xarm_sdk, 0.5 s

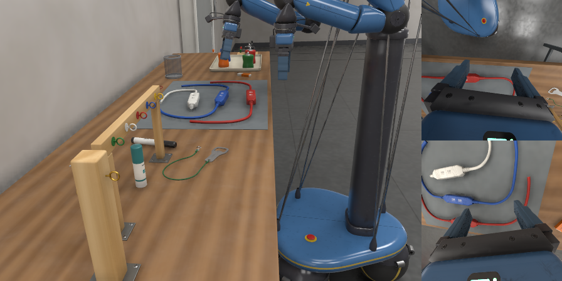R 456 -3 131, 15 27 -95, 29 -93 -22, 94. L 205 246 129, 0 0 -100, 0 100 0, 94. Base. Camera 117 1437 409, 25 -88 -40, -97 -26 -5
right.set_servo_cartesian([455.9, -2.9, 130.7, -167.0, -12.9, 14.6])
right.set_gripper_position(850)
left.set_servo_cartesian([205.3, 245.5, 129.4, -179.9, 0.0, 180.0])
left.set_gripper_position(850)
base.move(0.0, 0.0, 0.0)

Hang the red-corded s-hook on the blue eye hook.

right.set_servo_cartesian([455.5, -4.0, 117.5, -166.9, -13.0, 14.5])
left.set_servo_cartesian([204.9, 244.5, 116.8, -180.0, 0.0, 180.0])
base.move(0.0, -0.2, 0.0)
